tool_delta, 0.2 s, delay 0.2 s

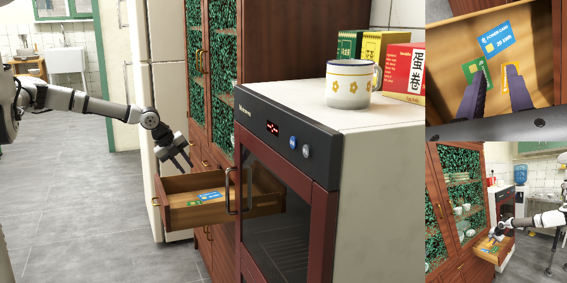R -108 510 1249, 49 86 15, 83 -51 23, 26. Camera 641, -1 32 95, 100 3 0

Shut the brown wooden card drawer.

R469417441488500501474
